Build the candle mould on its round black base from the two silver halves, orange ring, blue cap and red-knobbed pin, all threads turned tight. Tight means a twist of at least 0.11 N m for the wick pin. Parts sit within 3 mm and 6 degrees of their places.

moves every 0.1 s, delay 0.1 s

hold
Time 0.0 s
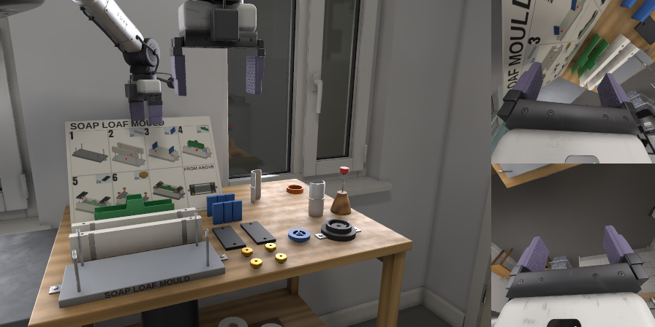C514 R489503374500600504595499532094e455478300 L430528489500600500567500425094e399440425

Le497496504
Le493491509
Le491488512
hold
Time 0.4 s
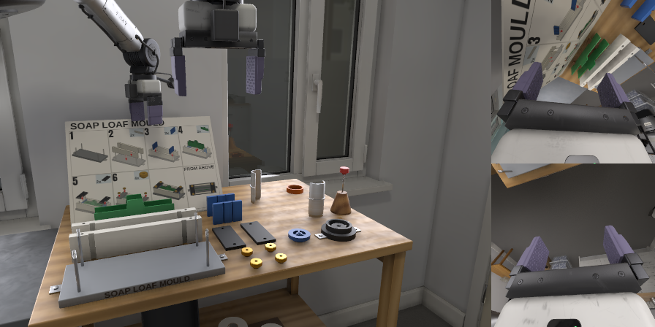C514 R489503373500600504595499532094e455478300 L430528489500600500567500425094e398439427

hold
hold
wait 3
B504500500
B511500500
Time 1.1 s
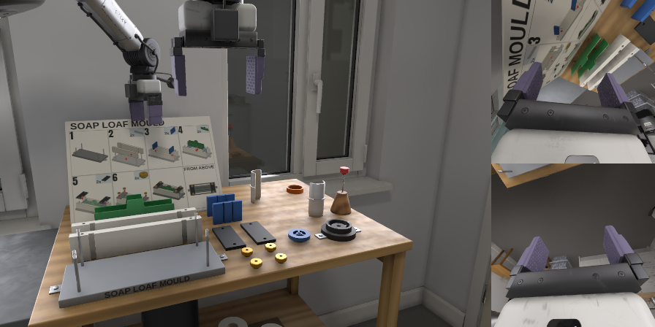C514 R489503373500600504595499532094e455478300 L430528489500600500567500425094e397437429

B519500500
B526500501
B533501501
B540501501
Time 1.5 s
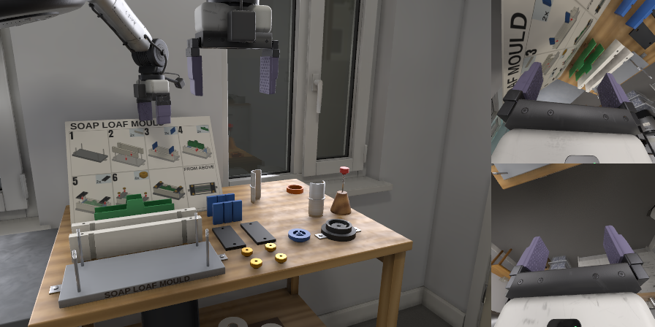C514 R495503376500600504595499532094e462478303 L436528491500600500567500426094e404437431

B546500500
B551500501
B556500501
B561500501
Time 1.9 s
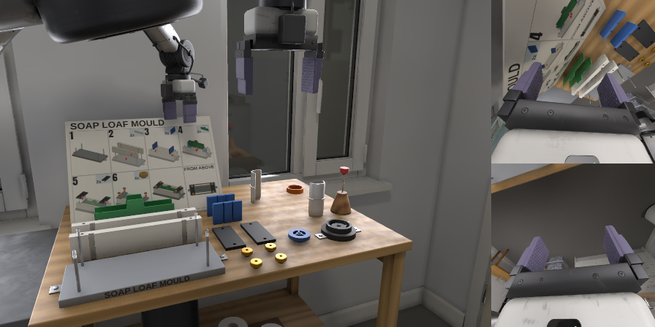C514 R513503383500600504595499532094e480478310 L454528498500600500567500426094e421437438

B565501501
B567501501
B569500501
B571500501
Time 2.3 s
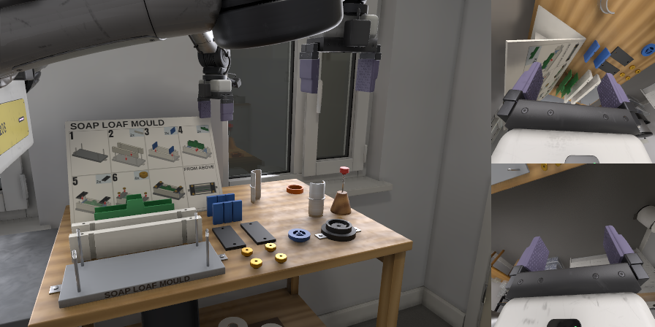C514 R539503394500600505595499532094e506478321 L479528509500600500567500426094e447437449

B572500501
B572500501
B571500501
B570500501
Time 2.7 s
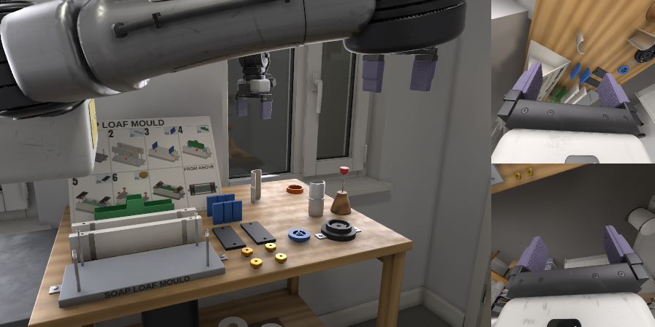C514 R568503406500600504595499533094e535478332 L508528521500600500567500426094e476437460

B568500502
B565500502
B560500501
B555500500
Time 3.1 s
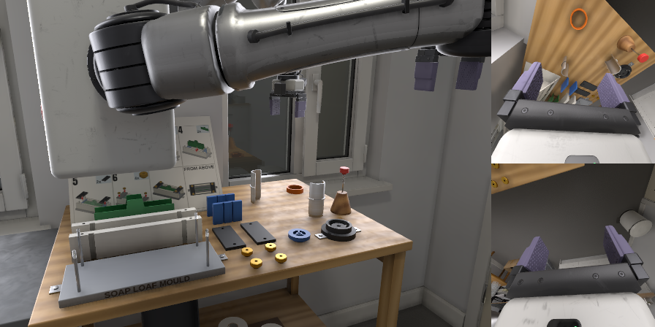C514 R599503419500600504594499533094e569478346 L538528533500600500568500426094e509437473

B551500501
B545500501
B539500501
B533500500
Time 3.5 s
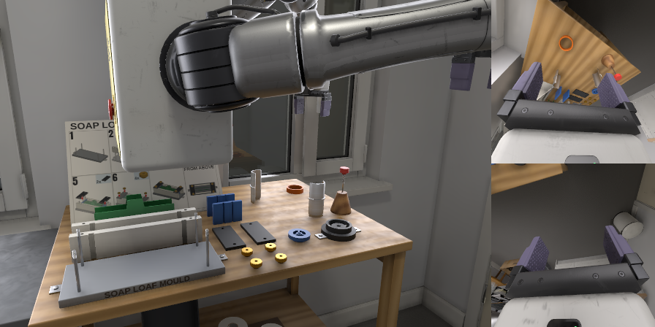C514 R617503426500600504594499533094e584478352 L556528540500600500568500427094e524437479

B526500500
B518500500
B511499500
hold
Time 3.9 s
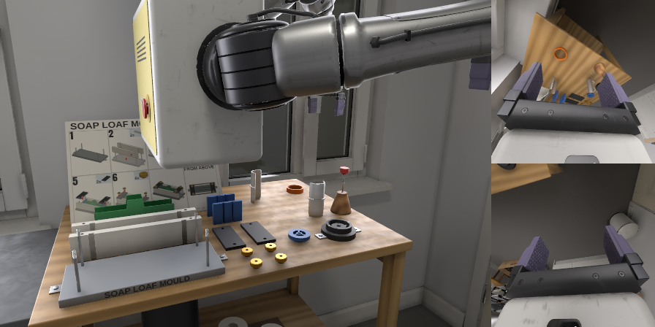C514 R628503431500600504594499533094e595478357 L567527545500600500568500427094e535437484

hold
hold
hold
hold
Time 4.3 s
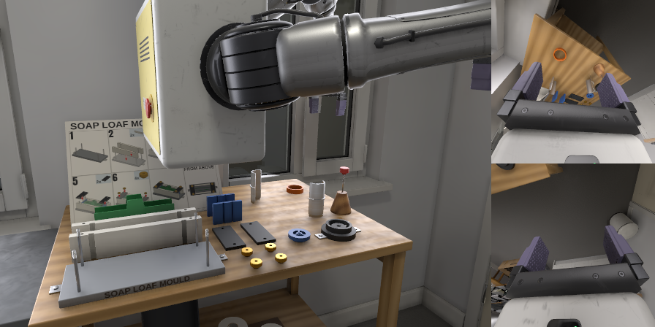C514 R628503431500600504594499533094e596478357 L567528545500600500568500427094e536437484

hold
R498501501501500500470
R488505506506499502500
R476510512511498505500
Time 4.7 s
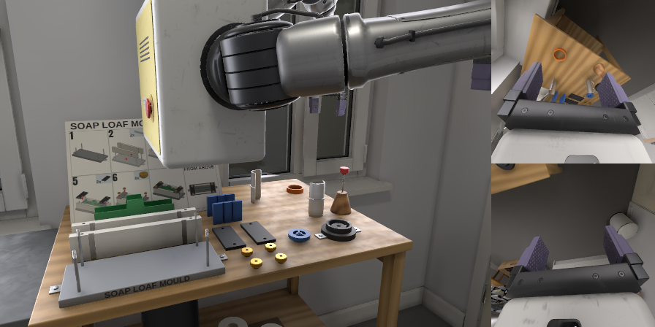C514 R628503431499600506594499533094e596479356 L568528545500600500568500427094e536437484

R465516517512498505500
R458519521510498504500
R455521522509498504500
R455521522508498504500
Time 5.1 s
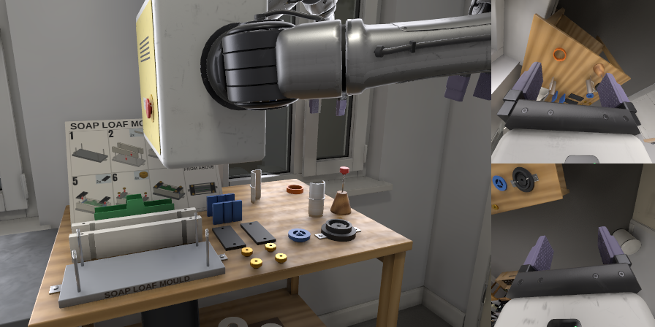C514 R615509438494598520593499536072e596485352 L568528545500600500568500427094e536437484

R456522521507498504500
R457523522507499503500
R458525522507499503500
R459526522506498503500
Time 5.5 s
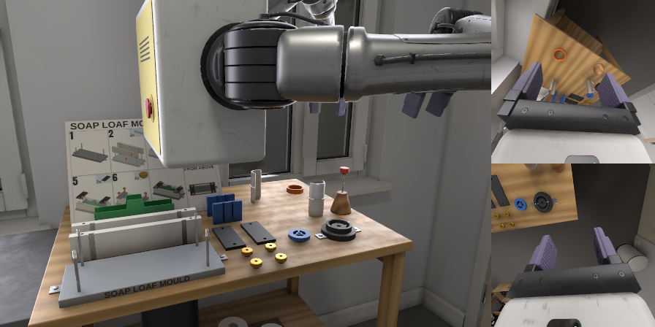C514 R596519447488594531593499538064e597492353 L568528545500600500568500427094e536437484

R460526522506498503500e501518513
R460527522507499503500e501518514 Le500500500
R461528521507499503500
R462531521506499504500
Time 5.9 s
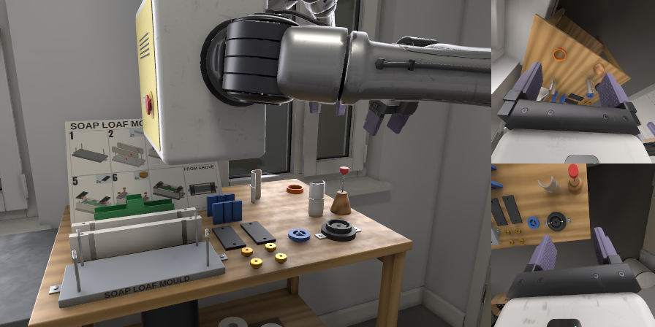C514 R576532458483590541592499540064e597503360 L568528545500600500568500427094e536437484

R465530523506499504500
R467533523507498503500
R471533520507498503500
R475533518506499503500
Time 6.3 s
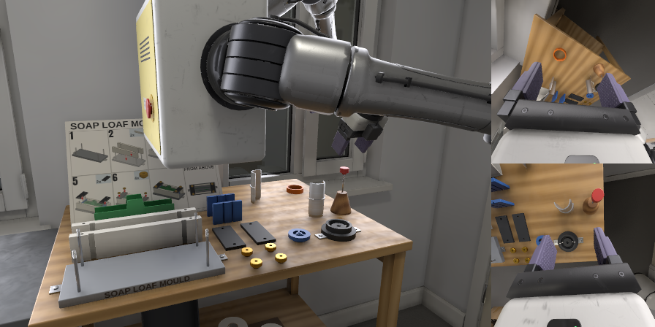C514 R562544467479585547591500542064e596512367 L568528545500600500568500427094e536437484

R482529516505499502500
R488525513505499502500
R493520509504500502500
R495515506503500502500
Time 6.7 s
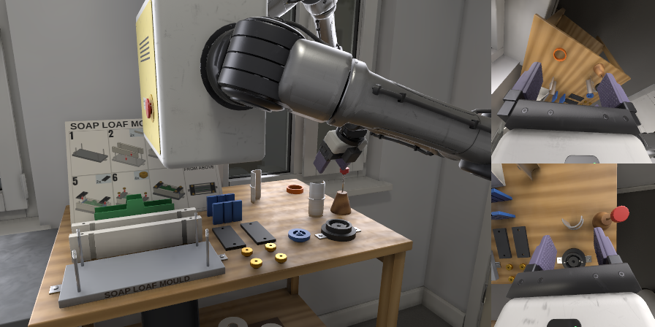C514 R554557474475580554590500543064e593524372 L568528545500600500568500427094e536437484

R498507504
hold
R500500500
hold
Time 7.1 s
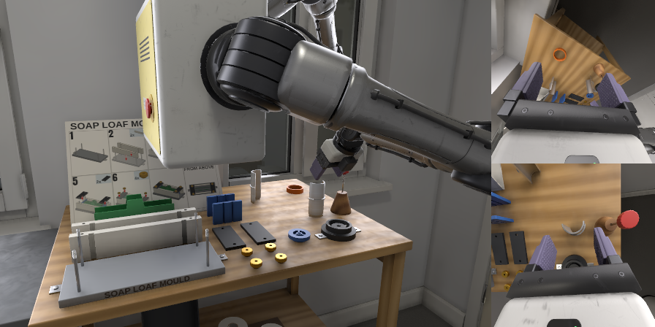C514 R553560476473578556590500543064e592528373 L568528545500600500568500427094e536437484

R499502500
R499508504e499501504
R497516508
R496521509500501500500
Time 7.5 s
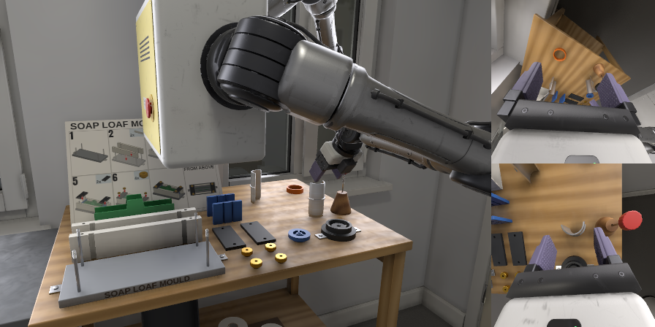C514 R552563477473578556590500543064e592528373 L568528545500600500568500427094e536437484

R496522508
R496519507
R497515507
R498511505
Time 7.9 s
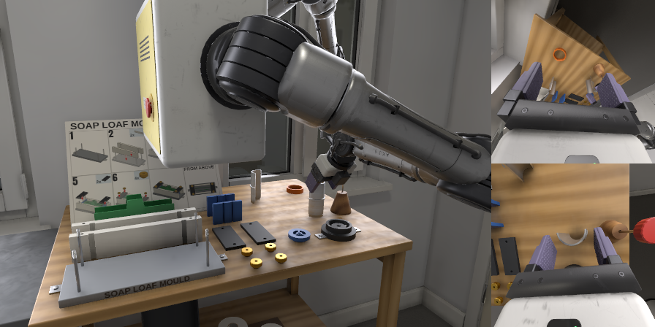C514 R550572481474578556591500542064e589534377 L568528545500600500568500427094e536437484

R499508503
R499504501
hold
R500500500
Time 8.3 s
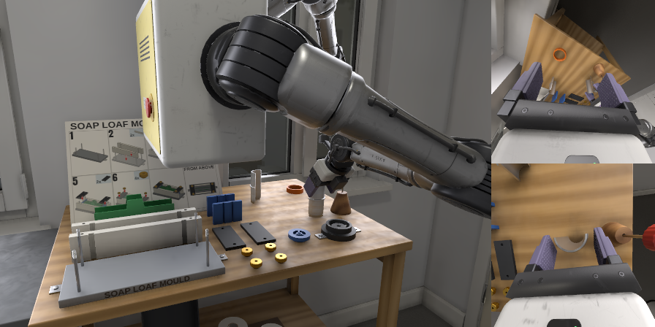C514 R550575482474578556591500542064e588536378 L568528545500600500568500427094e536437484

R500500500500500500472
hold
hold
hold
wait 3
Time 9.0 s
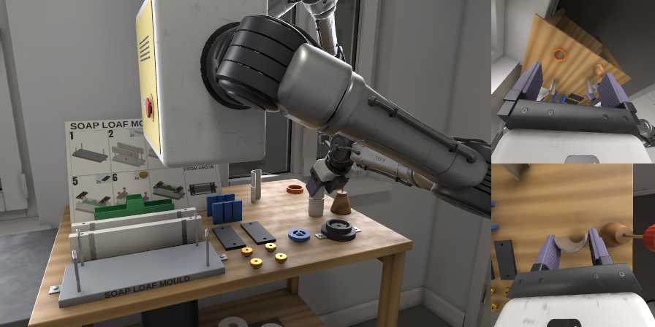C514 R550575482473578556591500542047e588536378 L568528545500600500568500427094e536437484

hold
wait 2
R501487496500501500500
R503475490500502500500
R508472474500502499500
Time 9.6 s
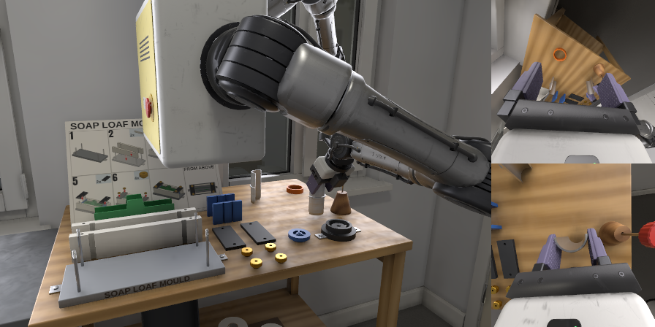C514 R550571480474578557591500541046e588535377 L567528545500600500568500427094e536437484

R512478458500503500500e508483458
R513486451500503501500e504485449
R512493453500503501500e499489449
R510499461500503500500
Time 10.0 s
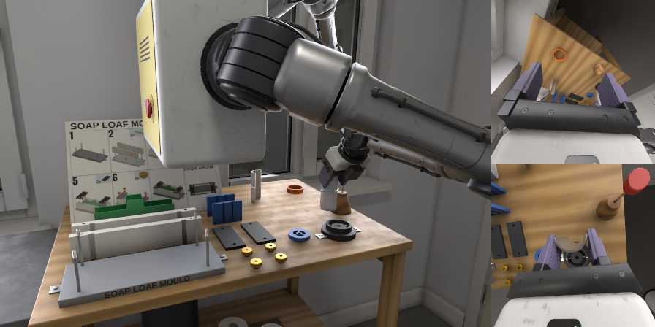C514 R556562461477578558593500537046e591527356 L568528545500600500568500427094e536437484

R508503468
R506506477500502500500
R504508485500502500500
R502505493
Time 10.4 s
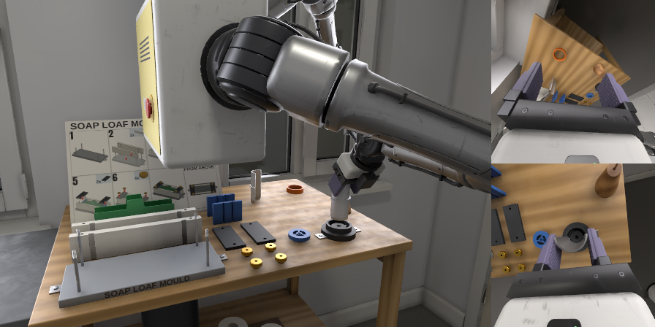C514 R558564450479578559594500534046e589526345 L568528545500600500568500427094e536437484

hold
R500500500
hold
hold
hold
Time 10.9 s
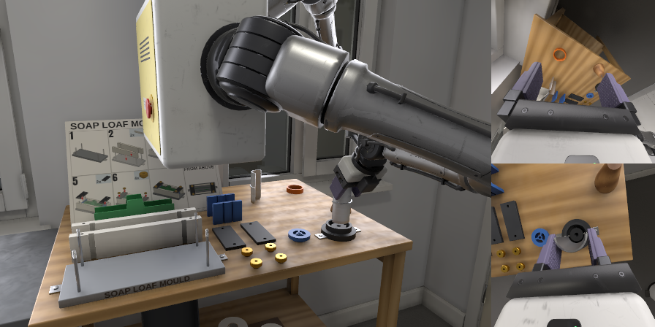C514 R558565449479578559594500534046e588527343 L568528545500600500568500427094e536437484

R500501501
R500503501
R500505500499499500500
R500506500
R500506500
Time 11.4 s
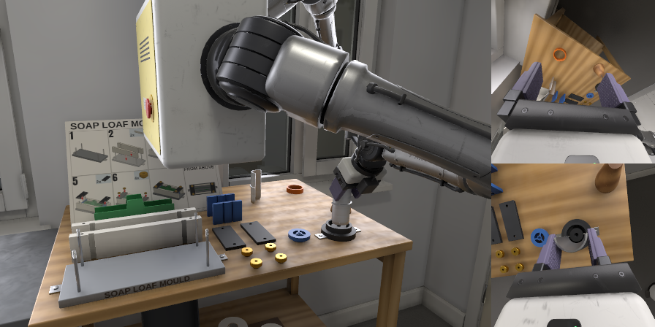C514 R558567449479579558594500534046e588527343 L568528545500600500568500427094e536437484

R500506500
R500506500
R500506500
R500505500
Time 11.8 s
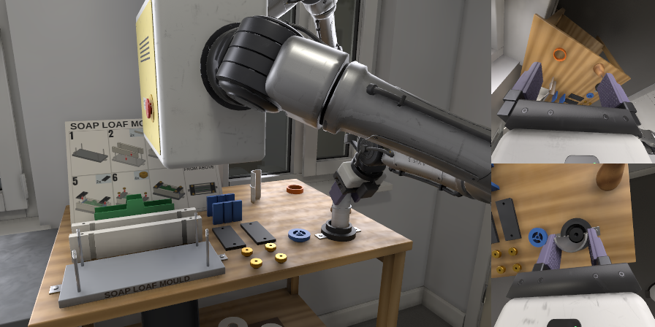C514 R558569449479579558594500534046e587529343 L568528545500600500568500427094e536437484

R500505500
R500505500
hold
hold
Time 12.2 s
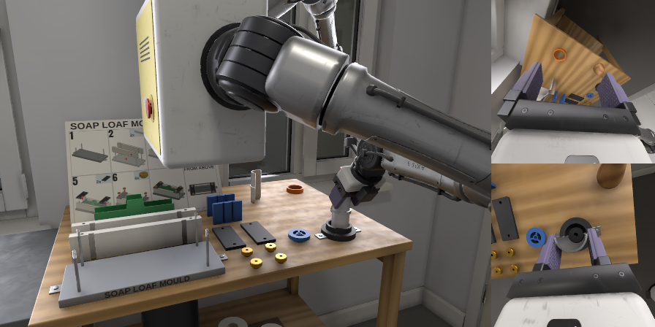C514 R558571450479579558594500534046e587530343 L568528545500600500568500427094e536437484

R500500500
hold
hold
hold
R500500500500500500514
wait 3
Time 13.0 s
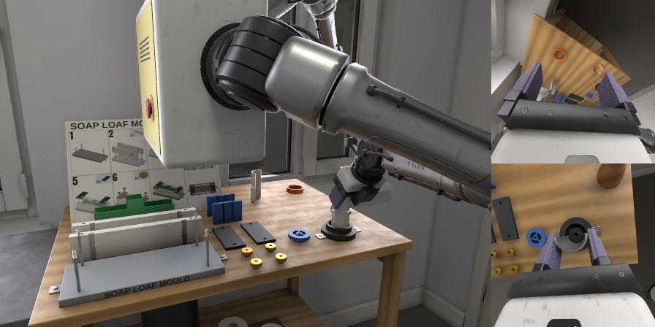C514 R558571450479579558594500534051e587530343 L568528545500600500568500427094e536437484

hold
hold
hold
hold
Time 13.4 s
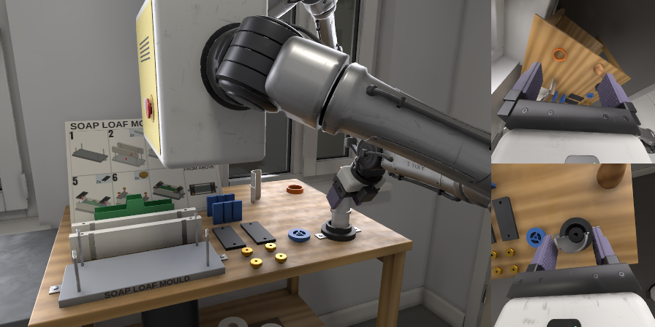C514 R558571450479579558594500534060e587530343 L568528545500600500568500427094e536437484

hold
hold
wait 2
R502485493
R503472488500499500500
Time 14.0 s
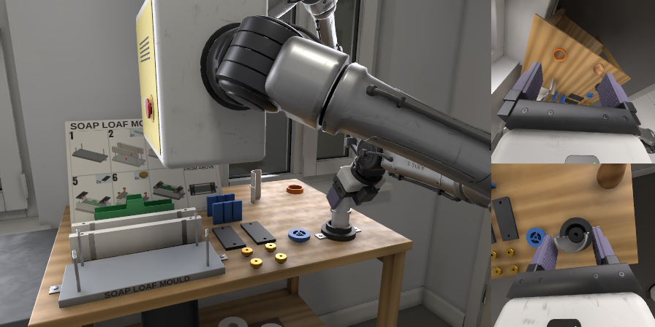C514 R558571450479579558594500534060e587530343 L568528545500600500568500427094e536437484

R500469493500494500500
R492474505500488500504
R481481523500485500500
R472488536501485501500e513498550
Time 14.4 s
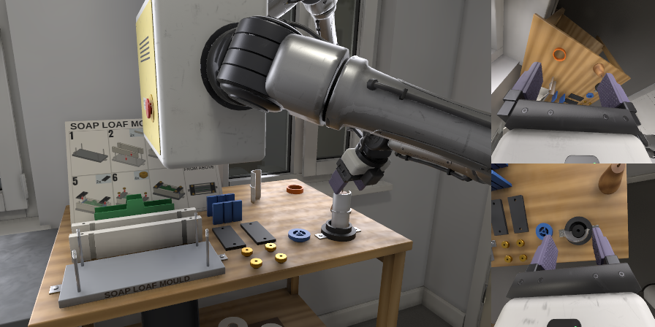C514 R558559447474579556591500543060e589523342 L568528545500600500568500427094e536437484

R467492543501487501500
R467494543500488500500
R467496543500489500500
R468497543501490500500
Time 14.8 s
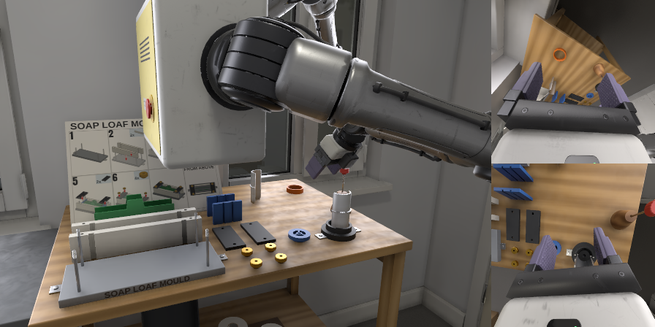C514 R545555464462578549580500560064e593523366 L568528545500600500568500427094e536437484

R468498543501491501500
R468498543501491501500
R468499544501490500500e486498556
R468500543500490500500
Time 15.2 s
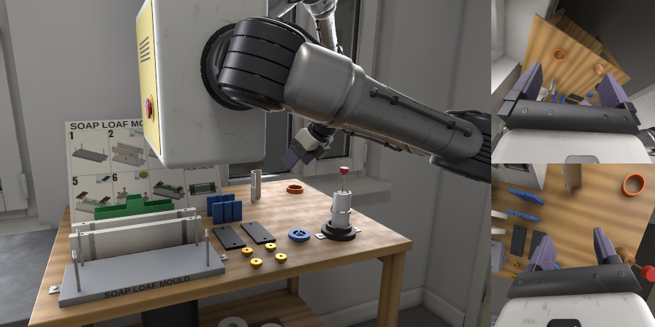C514 R531554483455578544570500571064e590525391 L568528545500600500568500427094e536437484

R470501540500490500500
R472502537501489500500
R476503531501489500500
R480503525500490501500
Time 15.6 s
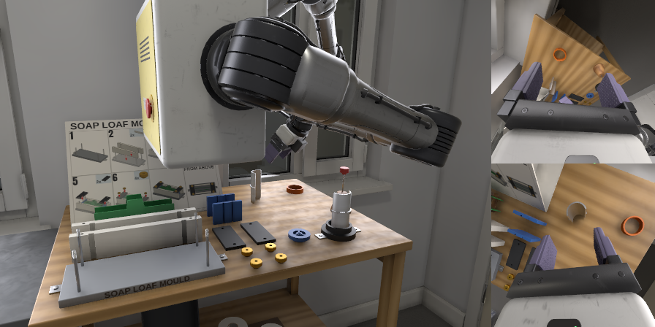C514 R518555501448578536558500582064e582524414 L568528545500600500568500427094e536437484

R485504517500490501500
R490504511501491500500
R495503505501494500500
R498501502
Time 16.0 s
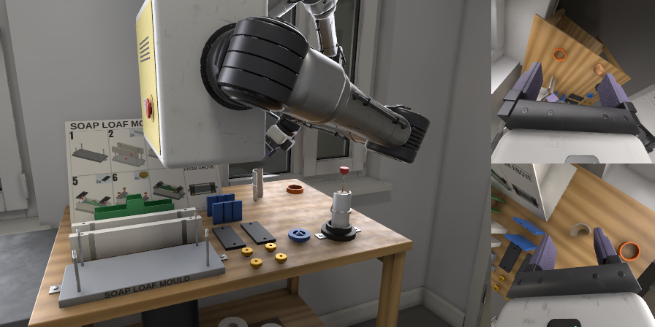C514 R511556510443577528545500590064e575526424 L568528545500600500568500427094e536437484

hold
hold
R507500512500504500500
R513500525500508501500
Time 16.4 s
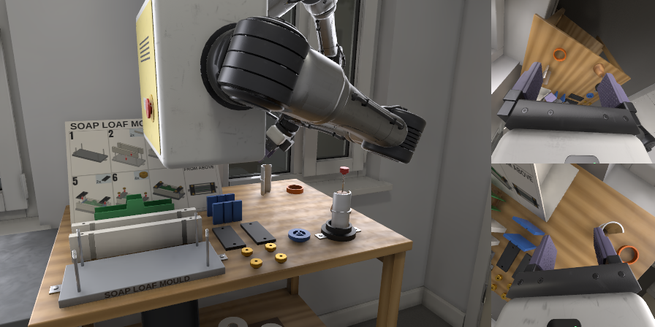C514 R510556510442577527543500590064e574526425 L568528545500600500568500427094e536437484

R516502535501510501500
R514507537501509501500
R505515528501507501500
R496523517
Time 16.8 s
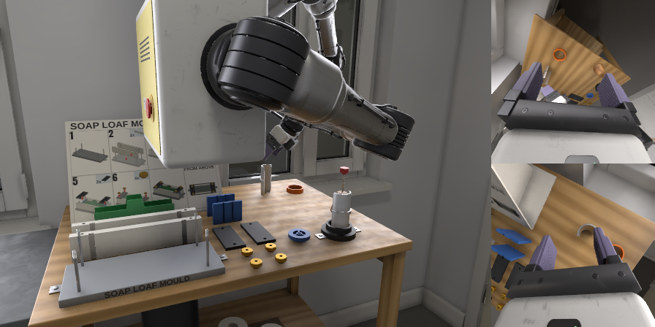C514 R516559525445576536555500584064e568526432 L568528545500600500568500427094e536437484

R492525509500502500500
R492521506
R494515504
R496511502
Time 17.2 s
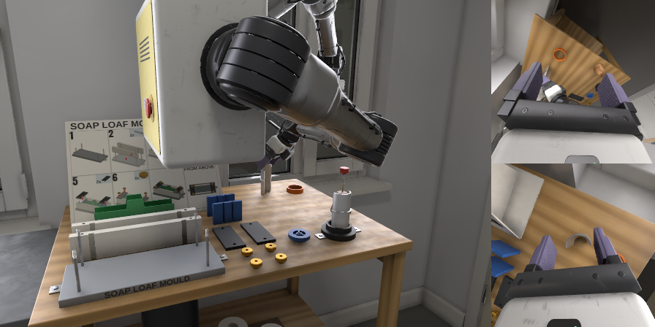C514 R514567529446575537557500582064e564530434 L568528545500600500568500427094e536437484

R497506501
hold
hold
R501500500500500500472
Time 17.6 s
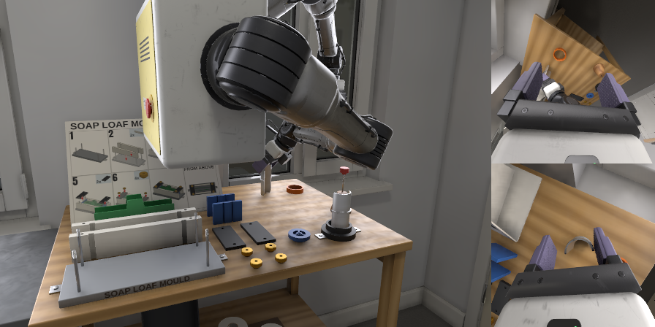C514 R512570529446575537557500582064e562531434 L568528545500600500568500427094e536437484

hold
hold
hold
hold
hold
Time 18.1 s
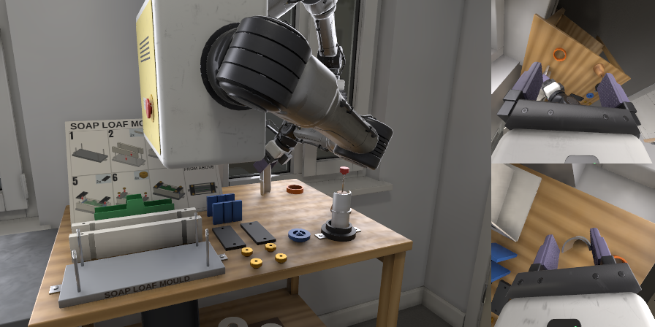C514 R513570529446575537557500582049e562531434 L568528545500600500568500427094e536437484

hold
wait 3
R503489496500504499500
R507478490500508499500
R516476476499510499500
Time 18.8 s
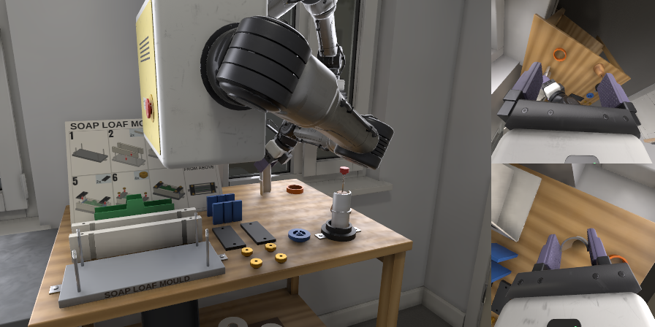C514 R513569529447576538559500581046e564530434 L567528545500600500568500427094e536437484

R523481462499511499500
R527486454499510499500
R528490453499509500500
R528493454499508500500
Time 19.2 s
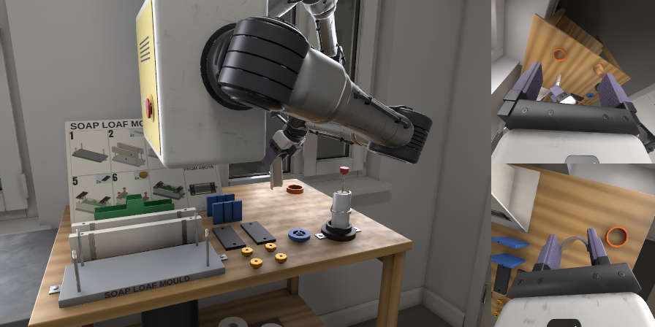C514 R523560512456577546572499570046e581525415 L568528545500600500568500427094e536437484

R528495453499508500500
R528497453499508500500
R528498453499508500500
R528498453499507499500
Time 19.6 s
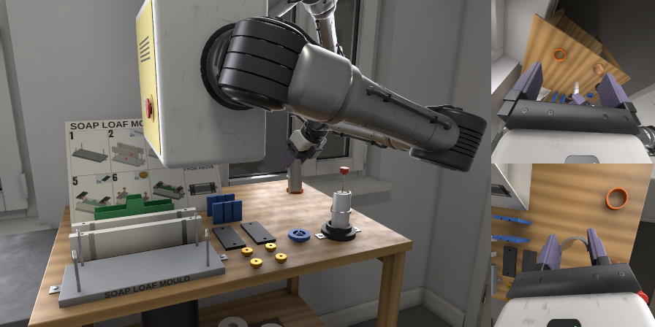C514 R534557494461577550579500561046e589524398 L568528545500600500568500427094e536437484

R528499453499507499500
R527501455498508500500
R525502458498509500500
R521503465499508499500
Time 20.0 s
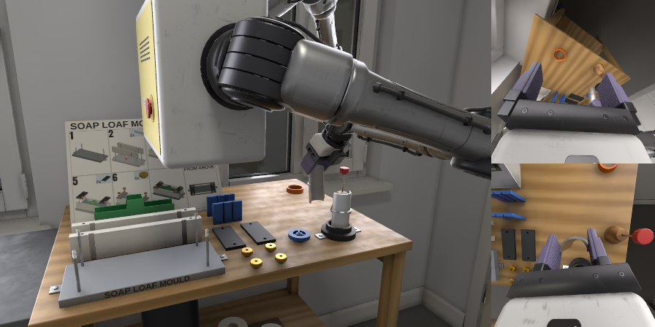C514 R546557474468579553586500551046e594523375 L568528545500600500568500427094e536437484

R517504471499508499500
R513505479499508500500e498498474
R509505486499508500500
R505504493
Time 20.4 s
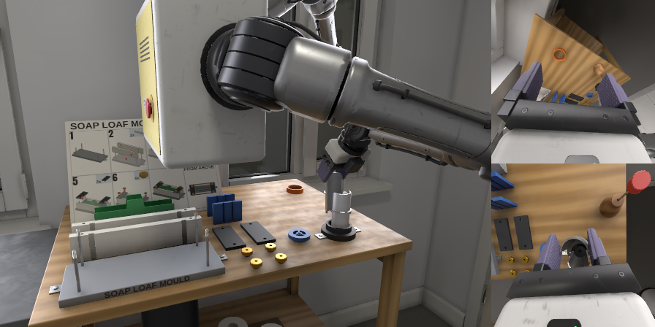C514 R554559460476580556592500539046e593522357 L568528545500600500568500427094e536437484

hold
hold
hold
R501500499
R501502498500498500500
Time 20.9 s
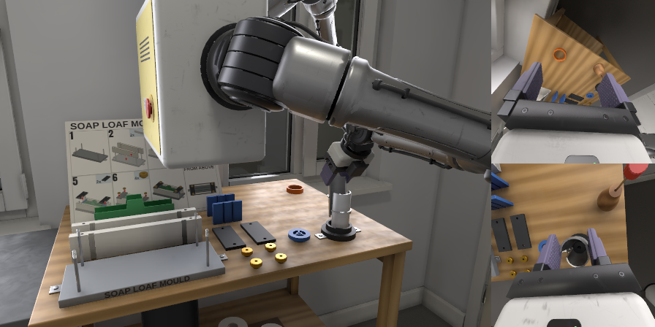C514 R554560459478580556593500537046e593523356 L568528545500600500568500427094e536437484

R501503497500496500500
R502504497500495500500
R502504497500496500500
R501505498
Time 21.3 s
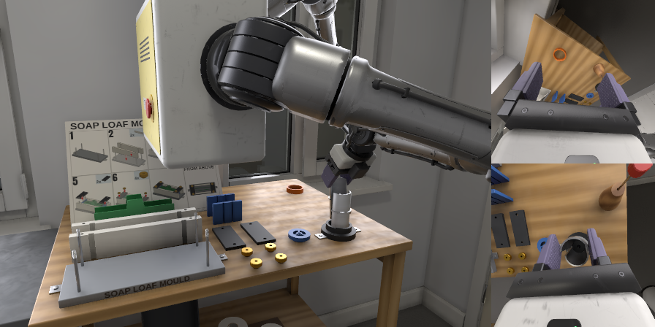C514 R555561458475580555591500541046e592522355 L568528545500600500568500427094e536437484

R500506499500499500500
R500506500
R500505500
R500505500
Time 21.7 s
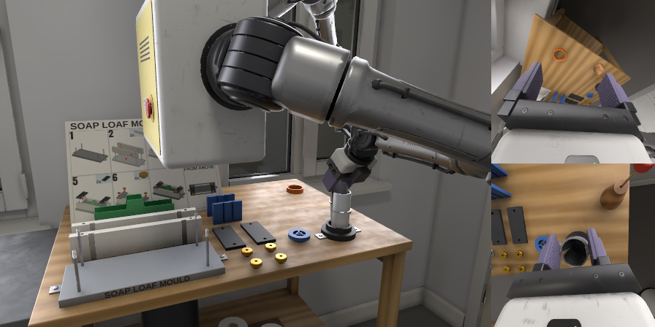C514 R555563458474580554590500543046e592524355 L568528545500600500568500427094e536437484

R500505500
R500506500
R501506500
R501506500
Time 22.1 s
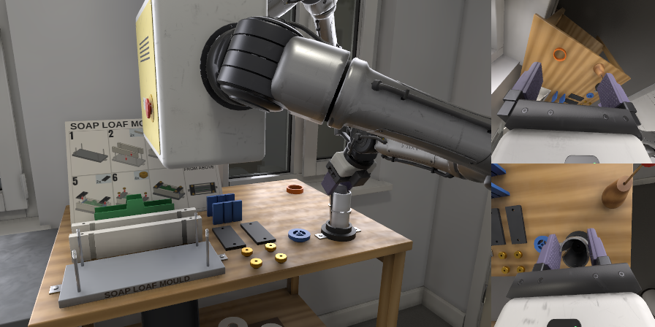C514 R555565457474580554590501543046e592525354 L568528545500600500568500427094e536437484

R502504500
hold
hold
hold
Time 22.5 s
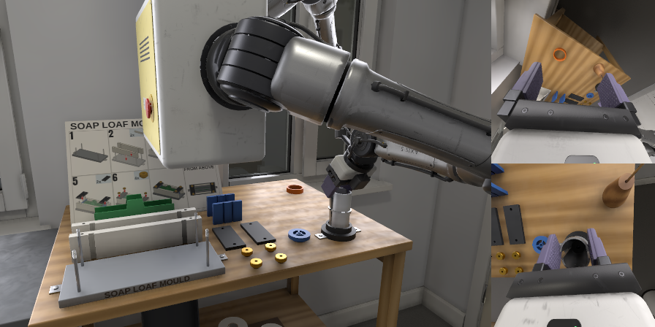C514 R555567457473580554590501543046e591525354 L568528545500600500568500427094e536437484

R500500500500500500500
hold
hold
hold
R500500500500500500514
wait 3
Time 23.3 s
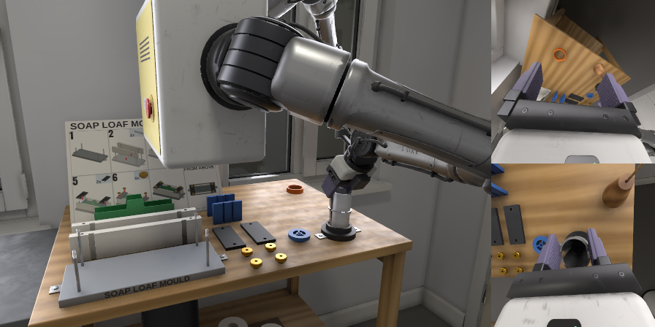C514 R555567457473580554590501543046e591526354 L568528545500600500568500427094e536437484

hold
hold
hold
hold
